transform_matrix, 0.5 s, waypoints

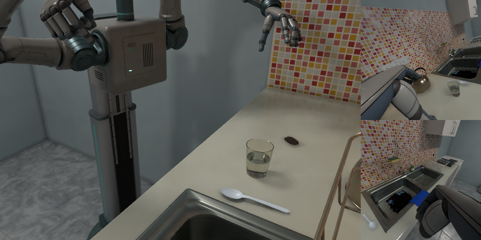R 465 -358 371, 36 36 -86, 56 -82 -11, 0, tips 23 47 82, 17 55 121, 6 38 90, -9 34 85, -21 34 77. L 547 196 287, 22 -44 -87, -91 22 -34, 93, tips 15 10 122, 21 -103 119, 4 -105 123, -13 -106 119, -28 -102 98. Camera 1051 -658 502, -66 61 -44, 68 73 0
right matrix: 0.744 0.561 0.363 0.465 0.443 -0.821 0.361 -0.358 0.500 -0.108 -0.859 0.371; gripper: 0.000; thumb: 0.023 0.047 0.082; index: 0.017 0.055 0.121; middle: 0.006 0.038 0.090; ring: -0.009 0.034 0.085; little: -0.021 0.034 0.077
left matrix: -0.342 -0.913 0.222 0.547 -0.872 0.221 -0.437 0.196 0.350 -0.343 -0.872 0.287; gripper: 0.093; thumb: 0.015 0.010 0.122; index: 0.021 -0.103 0.119; middle: 0.004 -0.105 0.123; ring: -0.013 -0.106 0.119; little: -0.028 -0.102 0.098

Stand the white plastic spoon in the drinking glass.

right matrix: 0.698 0.644 0.313 0.471 0.516 -0.755 0.405 -0.353 0.497 -0.121 -0.859 0.363; thumb: 0.021 0.045 0.080; index: 0.018 0.050 0.119; middle: 0.006 0.037 0.087; ring: -0.009 0.031 0.078; little: -0.019 0.032 0.071
left matrix: -0.342 -0.913 0.222 0.547 -0.872 0.220 -0.437 0.196 0.350 -0.343 -0.872 0.287
